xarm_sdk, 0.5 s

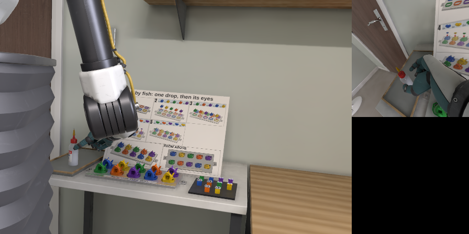R 474 -184 79, 21 80 -57, 97 -25 -1, 29, tips 15 17 124, 15 77 125, 6 44 74, -10 40 66, -22 39 60. Base. Camera -623 -263 336, 97 -21 -13, -21 -98 6
arm.set_servo_cartesian([473.9, -184.0, 79.5, -179.3, -55.4, 74.7])
arm.set_gripper_position(252)
arm.move_thumb(14.6, 16.8, 123.9)
arm.move_index(14.8, 77.0, 125.4)
arm.move_middle(5.8, 43.6, 73.7)
arm.move_ring(-10.0, 40.5, 65.7)
arm.move_little(-21.5, 38.5, 59.6)
base.move(0.0, 0.0, 0.0)

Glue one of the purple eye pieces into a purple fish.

arm.set_servo_cartesian([442.0, -290.2, 88.0, -160.5, -37.8, 55.8])
arm.set_gripper_position(72)
arm.move_thumb(14.6, 31.1, 124.5)
arm.move_index(15.0, 61.4, 125.6)
arm.move_middle(6.2, 43.7, 73.7)
arm.move_ring(-10.0, 40.5, 65.4)
arm.move_little(-21.0, 38.6, 59.1)
base.move(0.0, 0.1, 0.0)
